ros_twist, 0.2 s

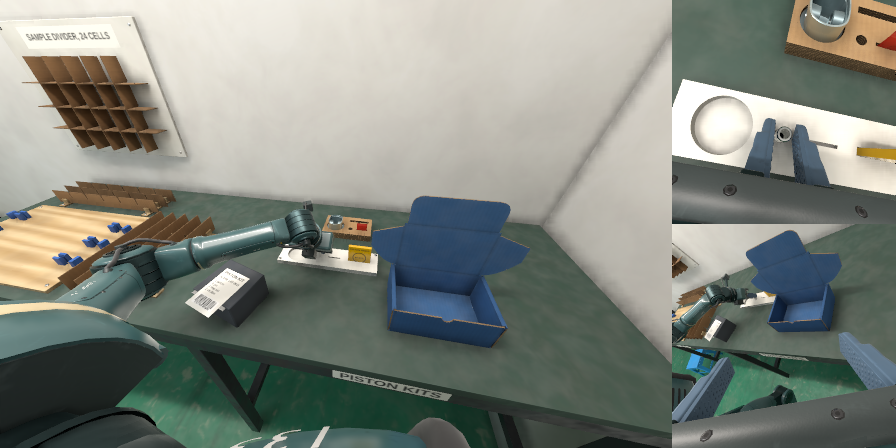R 280 -314 329, 54 67 -52, 56 -74 -37, 110. L 561 270 42, 56 12 -82, 20 -98 0, 19. Base. Head 22 36. Camera 111 33 497, 76 30 -58, 37 -93 0

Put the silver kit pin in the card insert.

right_twist: {linear: {x: 0.000, y: 0.000, z: 0.000}, angular: {x: 0.00, y: 0.00, z: 0.00}}
right_gripper: {position: 0.110}
left_twist: {linear: {x: 0.000, y: 0.000, z: 0.000}, angular: {x: 0.00, y: 0.00, z: 0.00}}
left_gripper: {position: 0.009}
cmd_vel: {linear: {x: 0.000, y: 0.000}, angular: {z: 0.00}}
head: {pan: 0.00, tilt: 0.00}
